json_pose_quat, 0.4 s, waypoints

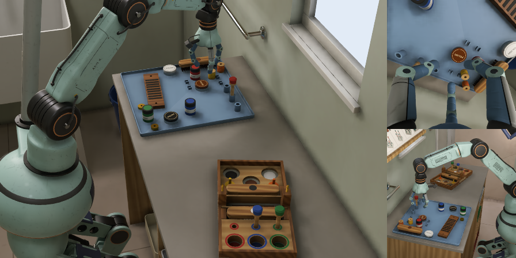R 517 246 114, 0 -1 -100, 9 100 -1, 57, tips 0 -37 147, 31 18 147, -32 18 147. Base. Camera -55 -1416 1189, 24 75 -61, 95 -30 0
{"arm": {"position": [0.517, 0.246, 0.114], "rotation": [0.000, 0.044, 0.999, -0.003], "gripper": 0.057, "thumb": [0.000, -0.037, 0.147], "index": [0.031, 0.018, 0.147], "middle": [-0.032, 0.018, 0.147]}, "base": [0.000, 0.000, 0.000]}

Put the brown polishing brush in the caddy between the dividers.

{"arm": {"position": [0.530, 0.389, 0.100], "rotation": [0.000, 0.016, 1.000, 0.000]}}
